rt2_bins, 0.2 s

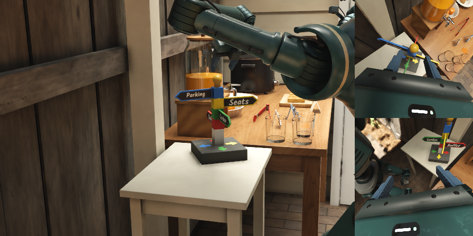R 341 -191 342, -1 79 -61, 100 2 0, 110. L 506 118 320, 64 -16 -75, -24 -97 0, 55. Base. Camera -693 1108 529, 81 -54 -24, -56 -82 -3

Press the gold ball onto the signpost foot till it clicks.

0 128 128 128 128 128 128 0 114 132 146 129 129 128 126 128 128 128
